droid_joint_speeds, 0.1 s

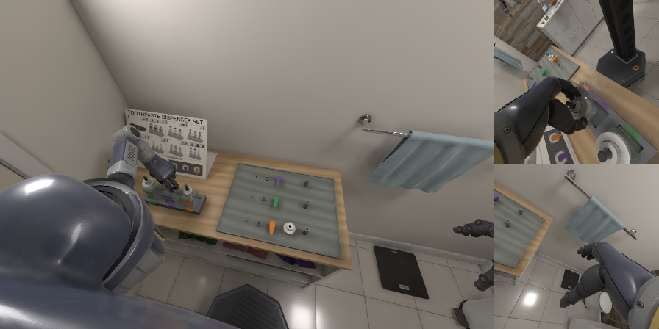R joints 50 34 -13 117 35 -115 -17, 411 -360 335, 0 0 -100, 100 9 0, 96, tips 15 -12 123, 21 106 124, 4 106 125, -13 107 122, -28 104 102. L joints 72 50 -41 45 56 -115 -134, 335 517 128, 1 0 -100, 7 100 0, 43, tips 15 -17 124, 24 -76 126, 6 -75 125, -10 -43 56, -22 -42 51. Torso joints 714. Base. Head 26 50. Camera 102 34 771, 58 28 -77, 44 -90 0

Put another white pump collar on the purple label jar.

[0.01, 0.00, 0.01, 0.01, 0.01, -0.01, -0.01, 0.00, 0.000, 0.000, 0.000, 0.000, 0.000, 0.000, 0.000, 0.000, 0.000, 0.000, 0.000, 0.000, 0.000, 0.000, 0.000, 0.40, -0.53, 0.53, 0.73, -0.02, 0.38, 1.49, 0.49, 0.000, 0.018, 0.001, 0.001, -0.019, 0.003, 0.000, -0.016, 0.001, 0.000, 0.000, 0.000, 0.000, 0.000, 0.000, 0.000, 0.000, 0.000, 0.00, 0.00, 0.00]
